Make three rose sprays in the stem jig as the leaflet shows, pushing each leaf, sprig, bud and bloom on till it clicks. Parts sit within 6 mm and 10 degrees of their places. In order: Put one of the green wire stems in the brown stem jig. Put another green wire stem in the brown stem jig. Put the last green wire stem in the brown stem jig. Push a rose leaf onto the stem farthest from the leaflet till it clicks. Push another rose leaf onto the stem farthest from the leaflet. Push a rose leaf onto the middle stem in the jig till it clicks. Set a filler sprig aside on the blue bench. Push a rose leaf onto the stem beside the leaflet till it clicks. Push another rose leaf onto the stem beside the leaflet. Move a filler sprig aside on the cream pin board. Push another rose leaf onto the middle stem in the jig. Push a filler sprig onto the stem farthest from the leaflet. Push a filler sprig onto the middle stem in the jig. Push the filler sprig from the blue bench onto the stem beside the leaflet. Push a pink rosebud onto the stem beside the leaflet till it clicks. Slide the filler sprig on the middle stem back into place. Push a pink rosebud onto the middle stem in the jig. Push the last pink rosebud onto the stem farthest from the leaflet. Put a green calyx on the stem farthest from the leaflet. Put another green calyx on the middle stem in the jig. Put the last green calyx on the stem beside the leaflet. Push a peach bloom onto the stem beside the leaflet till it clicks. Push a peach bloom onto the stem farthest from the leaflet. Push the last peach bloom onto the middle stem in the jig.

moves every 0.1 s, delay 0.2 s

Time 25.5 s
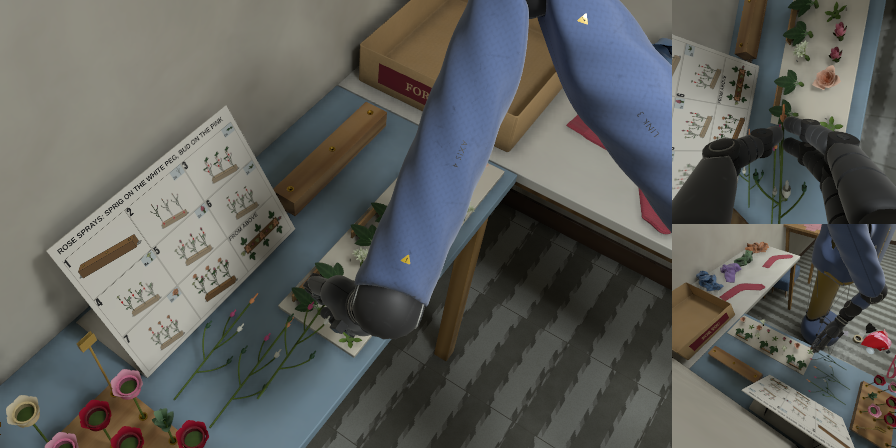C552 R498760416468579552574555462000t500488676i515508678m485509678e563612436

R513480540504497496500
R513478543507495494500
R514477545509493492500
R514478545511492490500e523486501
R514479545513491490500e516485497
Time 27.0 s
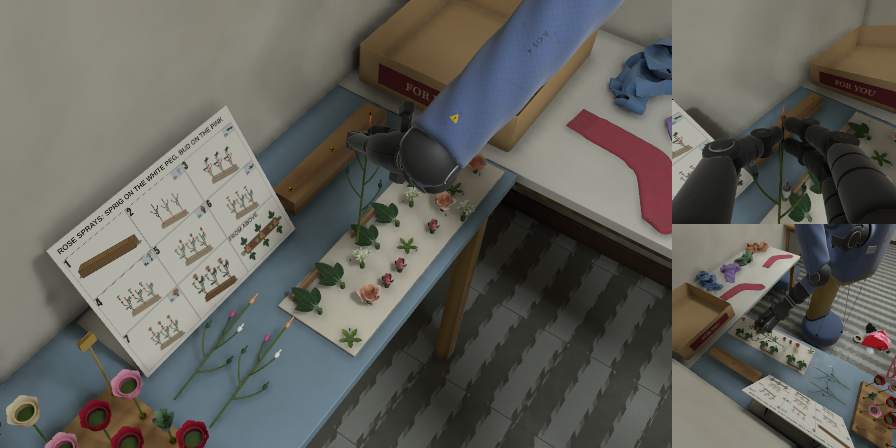C552 R517733491464547580593526527000t500488676i515508678m485509678e601597447

R514493542516490500500e516502507
R512494535514491500500e517504508
R510495527511493500500e519505510
R509496522508495501500e515505509
R508496521507495502500e500501501
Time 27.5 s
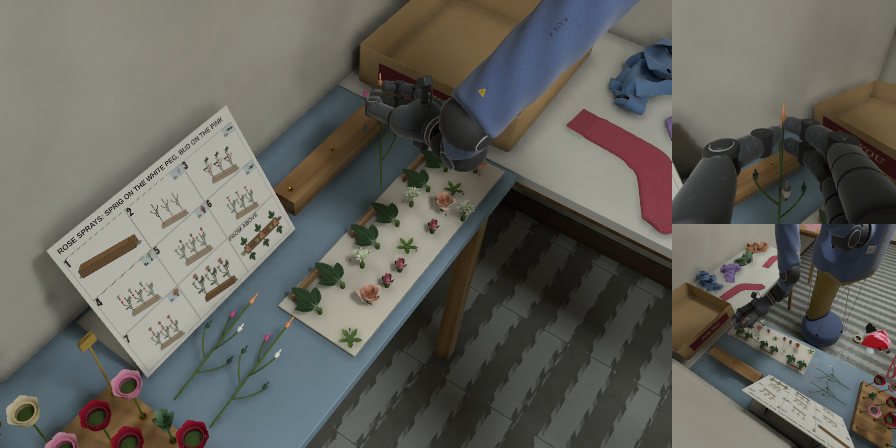C552 R522730511452528583588516545000t500488676i515508678m485509678e611597451

R507496521507495502500e478496491
R507497521507495501500e465498488
R506497522507494501500e458504490
R507498523507494502500e454512494
R508498523507495502500e450520497
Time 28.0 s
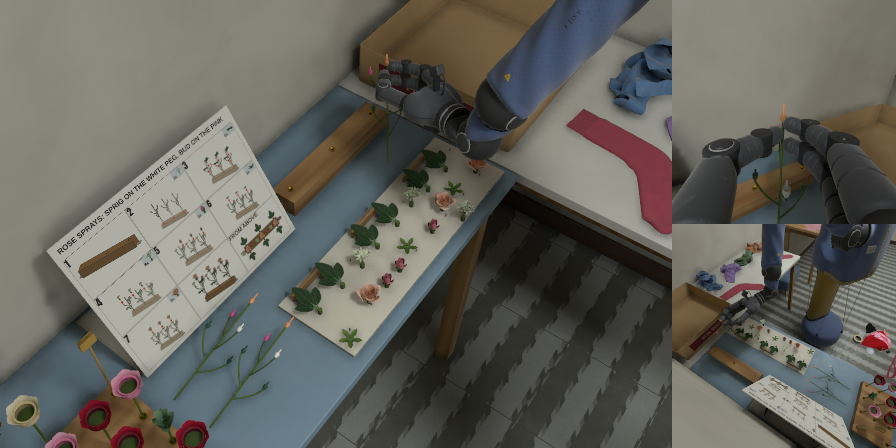C552 R526729523446517582584511553000t500488676i515508678m485509678e605596448

R507498522508495502500e448529501
R506499521508494503500e450538508
R507501521507494503500e455546513
R507500521508494503500e465550519
R507500520508495503500e472554522
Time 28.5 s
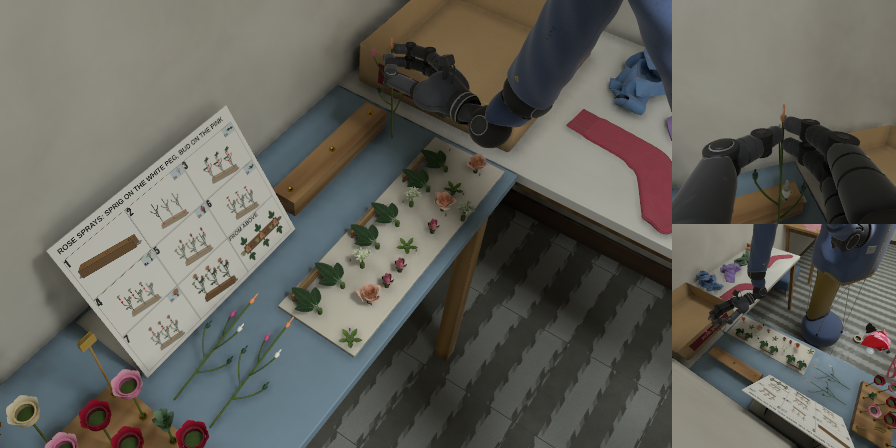C552 R529729535439505579579507561000t500488676i515508678m485509678e584608448

R508501520508495504500e483554526
R506500514506496503500e496544524
R503500506e501526515
R501498500
hold
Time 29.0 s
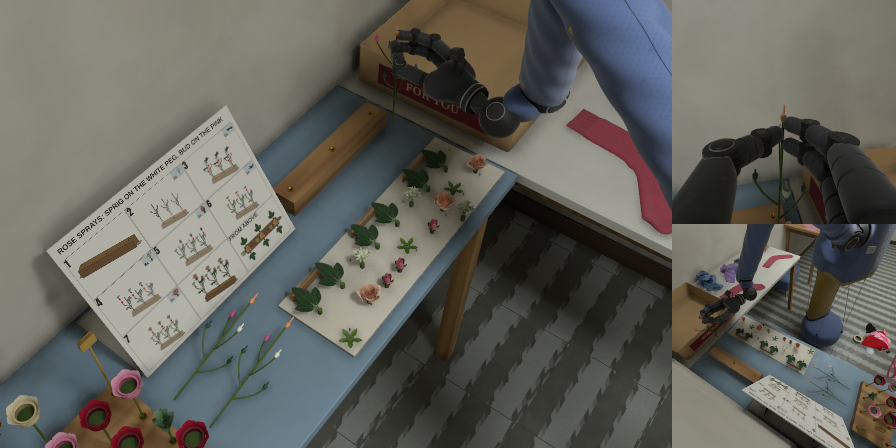C552 R531729545433495574574502567000t500488676i515508678m485509678e576625456

R501499499501499501500
hold
Rt500506498i500497499m500493497
hold
hold
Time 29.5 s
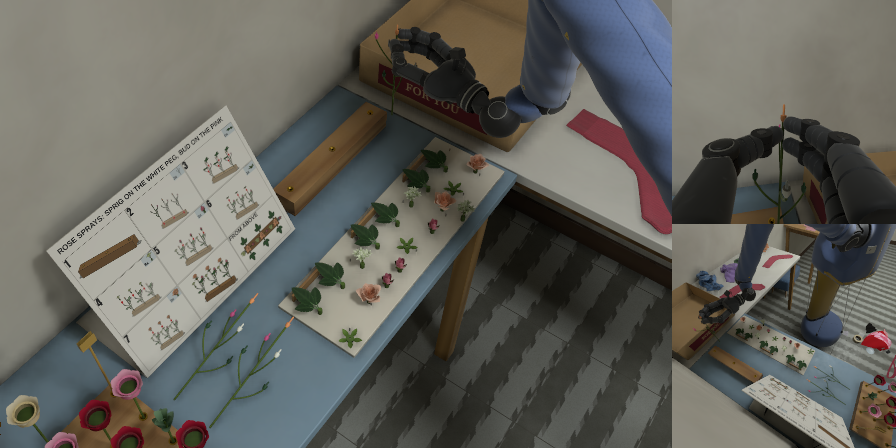C552 R531729545433493574574502568000t500488676i515508678m485509678e576627457

R502499498
R501499499
R498500501
R493501504
R487503508
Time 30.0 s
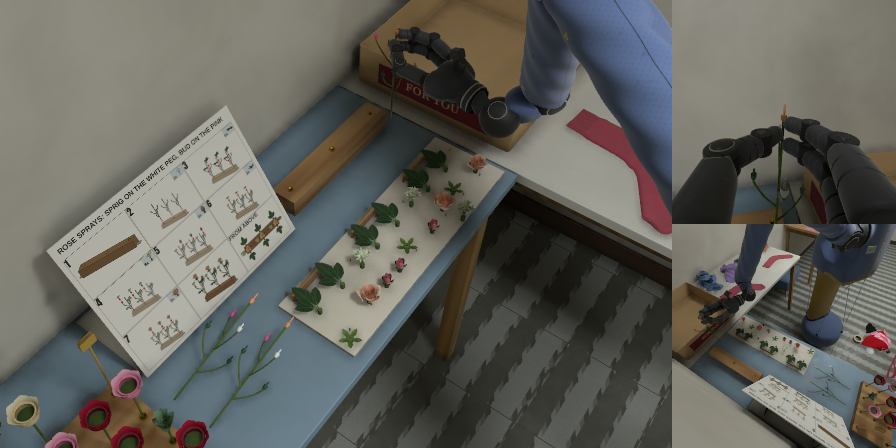C552 R530729546432493573573502568000t500487676i515509678m485509678e576627457

R484504511
R483505511500501501500
R485506510
R490506506500500500500
R497505501
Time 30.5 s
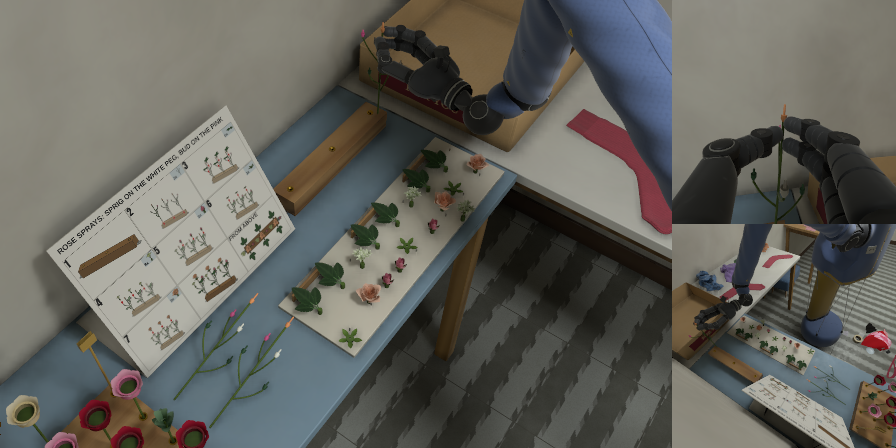C552 R522732551433492574574503567000t500487676i515509678m485509678e579628459

R500505499
R501505499
R502506498
R502506498t500505498i500496498m500496498
R502503499t500504499i500496499
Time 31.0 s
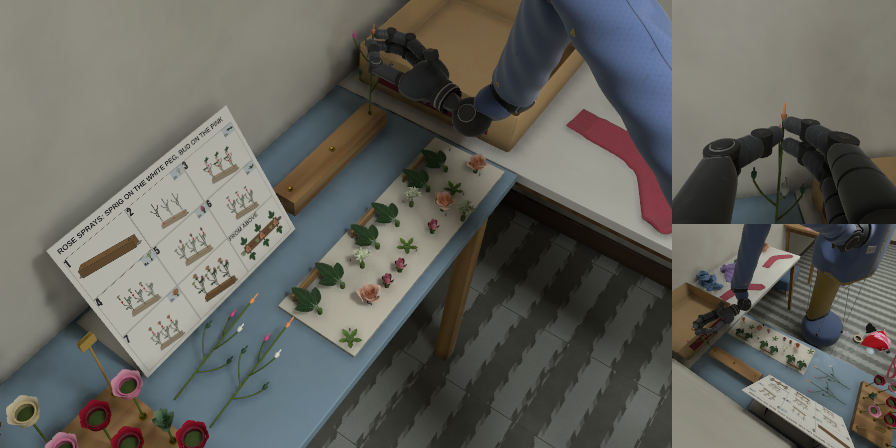C552 R520736552433492574574503568000t500491675i515507677m485505677e579631460

R502502499t500503499m500498500
Ri500497499
Rt500503499
R502498499t500504499i500497499m500497499
hold
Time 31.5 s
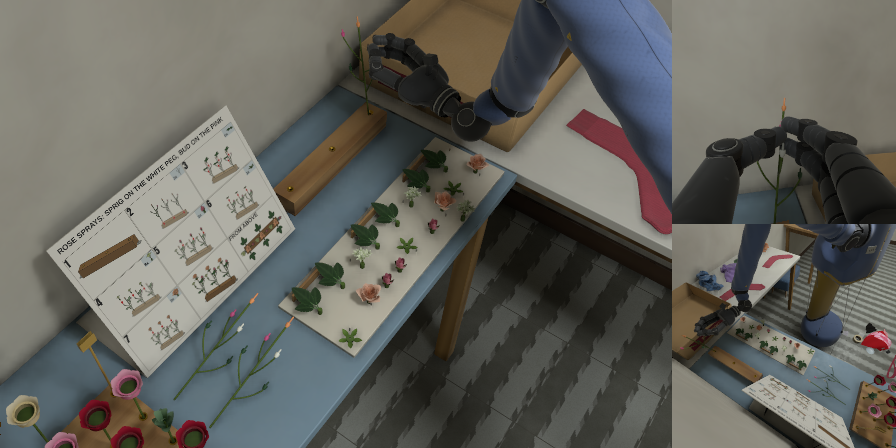C552 R520738552433492574574503568000t500492675i515505677m485505677e579632461

Ri500496499m500497499
hold
Rt500504498m500496499
Rm500497499
R502498499499500500500i500497499
R502498499496500499500
R501498499492501498500
R501498500487502498500e525466493
R503497501483502497500
R504499500486502497500e523473494
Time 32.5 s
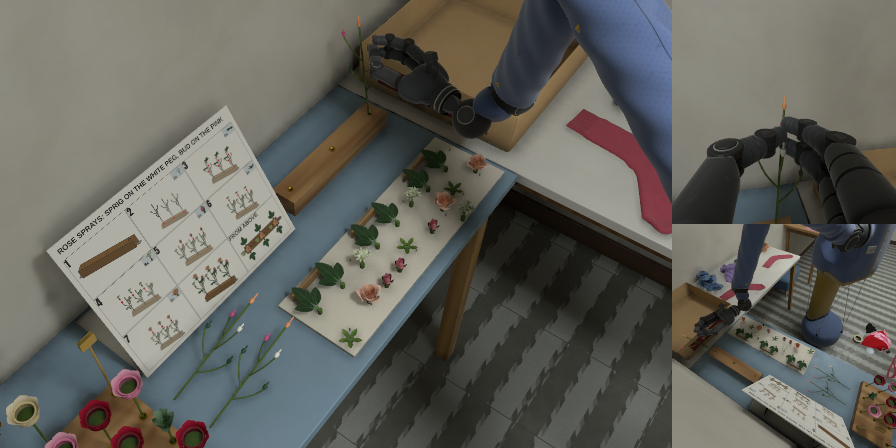C552 R519738552433501574574508567000t500492675i515505678m485505677e585623459

R504500499492501498500e514488499
R501503498496500498500
R500503499
R501502498
R502502497
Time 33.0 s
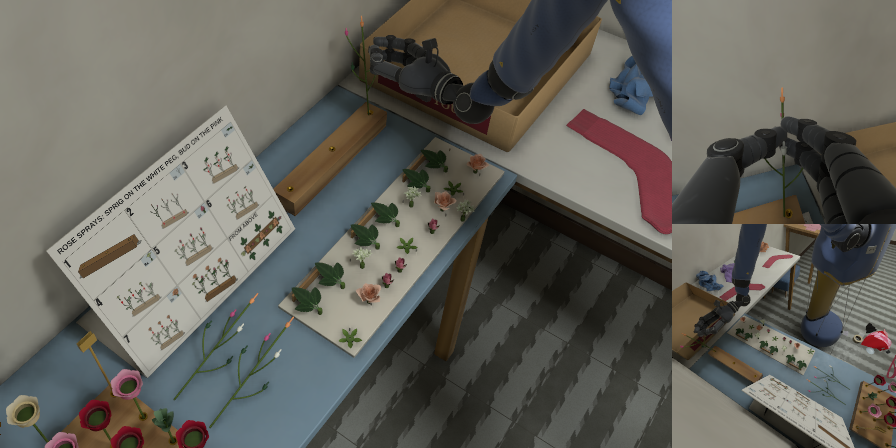C552 R520740553434513574575515564000t500493675i515505678m485505677e591615457

R502501497
R502502498
R502501499
R502500499
Rt500503499
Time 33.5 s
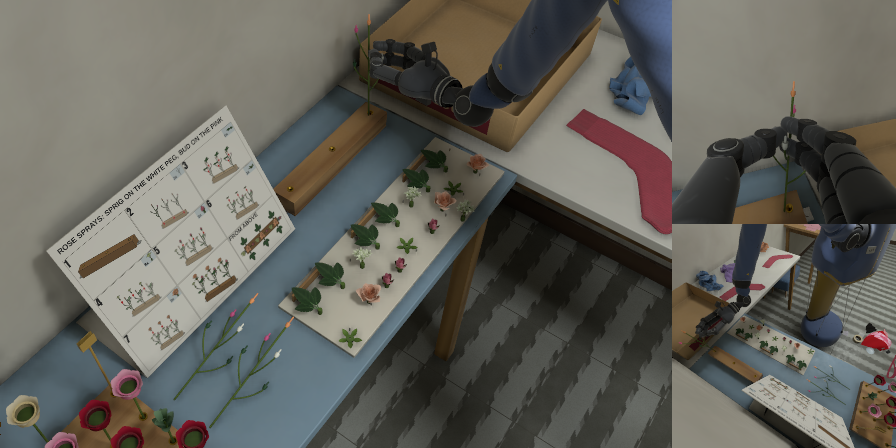C552 R520742552434514574575515564000t500493675i515505678m485505677e590616458

hold
hold
Rm500498499
hold
hold
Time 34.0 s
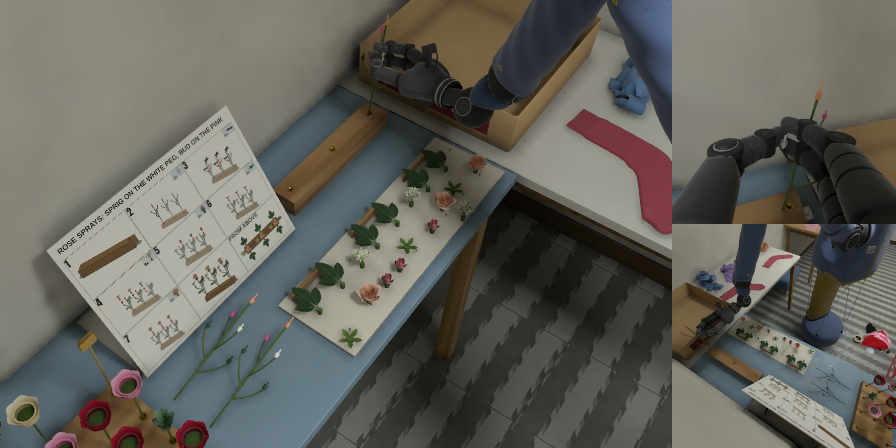C552 R521742552434514574575515564000t500492676i515505678m485505677e590616458

hold
hold
hold
hold
Rt500502499i500499499m500499499
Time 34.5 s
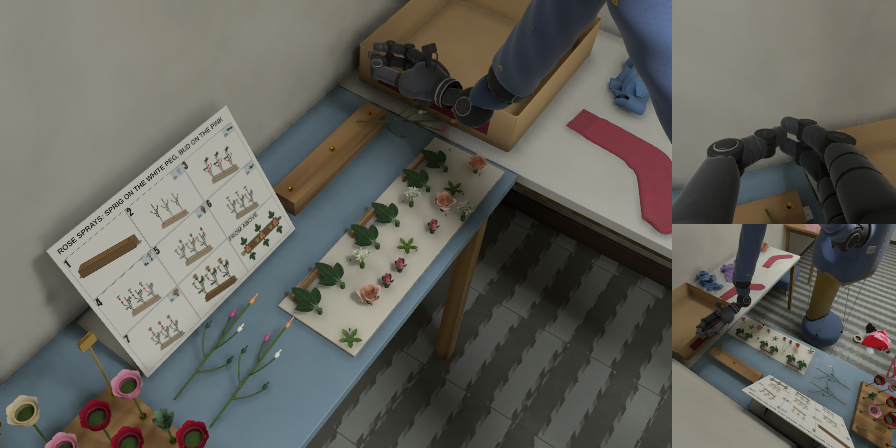C552 R521742552434514574575515564000t500492676i515505678m485505677e590616458

Rt500501500i500500499m500501500
Rm500499500
Rm500499500
Ri500498500
hold
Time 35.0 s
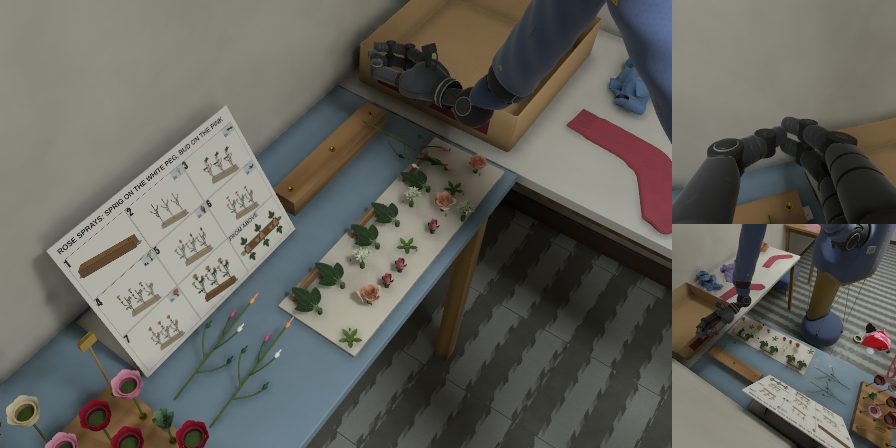C552 R521742552434514574575515564000t500492676i515506677m485506678e590616458

Ri500499500
Rt500501500
Rm500499500
hold
Rt500500499m500500499
Rt500500499m500500499
hold
Rt500502500i500498499m500499500
R501499499500502500500t500501500i500499499
R502499498498505499500t500496501i500505500m500505501
R502499496496509497500t500489500i500511500m500511500
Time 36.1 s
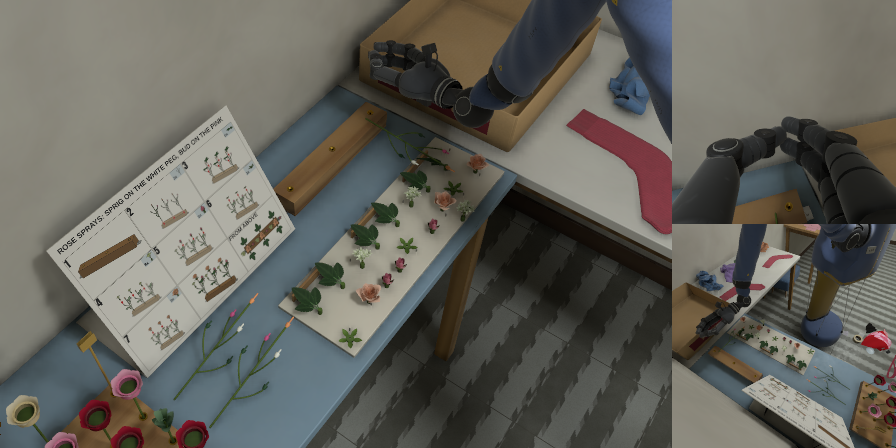C552 R521742552435514575576515563000t500492676i515506678m485506678e591616458

R503499496496511496500t500487500i500513500m500513500
R504500495495512496500t500491500
R503500496495513496500
R503500496494513495500
R503500496494513495500e523517517
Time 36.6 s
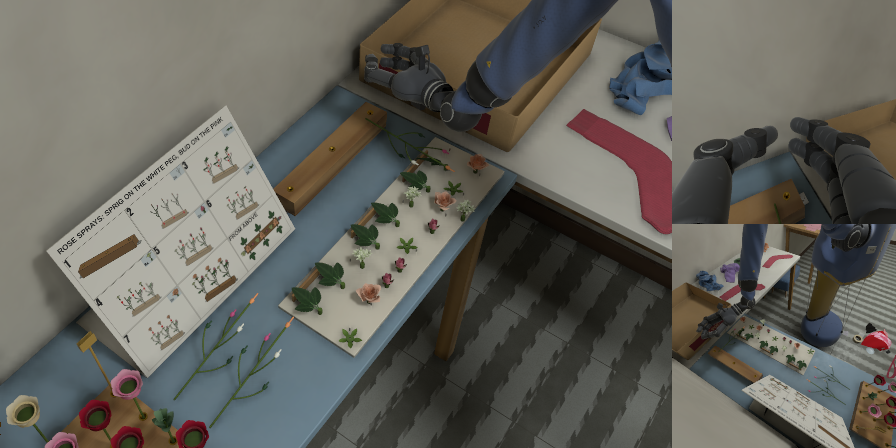C552 R522743550450522584587514548017t500480676i515519678m485518678e607612461

R503499496494514496500e507517513
R503500495494516496500e491518509
R503501494492518496500e479518506
R503501494492519496500e478522507
R504500495491521496500
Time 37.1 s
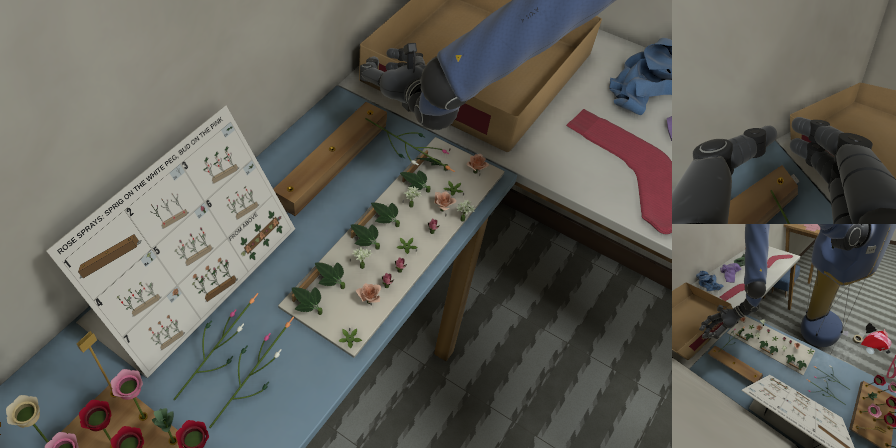C552 R523744549474536590596511524018t500479676i515519678m485519678e610617465

R504501495490523496500
R505500495489524497500
R505501494488525498500
R505502494488524499500e469526503
R506502495489524500500e462517495
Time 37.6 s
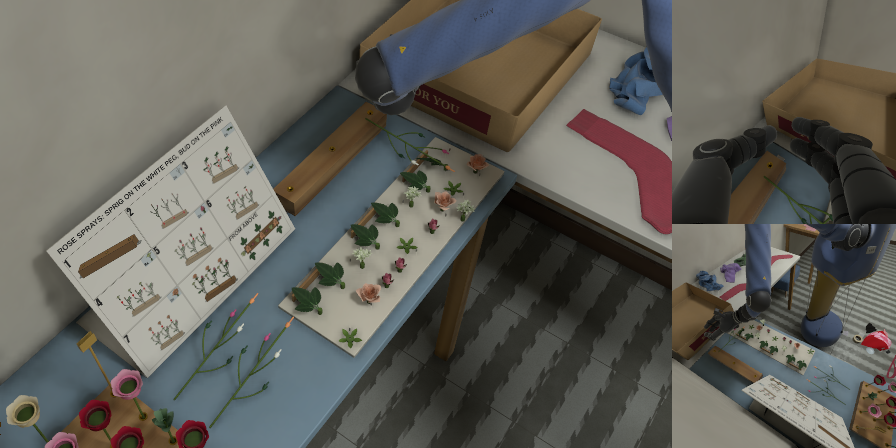C552 R526745546510553584599506484018t500479676i515519678m485519678e601629469

R506501495489524501500e460512491
R506502495488524502500e462513491
R505501496488524503500e467517494
R505501497489523504500e469518494
R506500497489523505500e468515491
